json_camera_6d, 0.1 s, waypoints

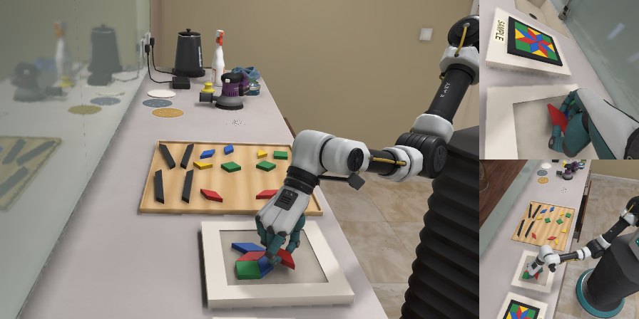R 81 193 888, -6 92 39, -62 27 -74, 15, tips 17 26 106, 18 67 108, 6 44 63, -10 42 56, -22 42 51. Base. Camera 548, 6 -92 -38
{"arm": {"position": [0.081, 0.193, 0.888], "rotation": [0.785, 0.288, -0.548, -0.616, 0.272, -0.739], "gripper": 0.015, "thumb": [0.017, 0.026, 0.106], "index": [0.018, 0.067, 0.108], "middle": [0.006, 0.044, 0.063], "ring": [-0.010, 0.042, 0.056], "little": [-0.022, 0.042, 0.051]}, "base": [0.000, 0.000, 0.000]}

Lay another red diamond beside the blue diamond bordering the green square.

{"arm": {"position": [0.081, 0.201, 0.891], "rotation": [0.779, 0.293, -0.555, -0.624, 0.263, -0.736], "gripper": 0.000, "thumb": [0.018, 0.029, 0.105], "index": [0.019, 0.061, 0.106], "middle": [0.006, 0.044, 0.063], "ring": [-0.010, 0.042, 0.057], "little": [-0.022, 0.042, 0.050]}, "base": [0.000, 0.000, 0.000]}
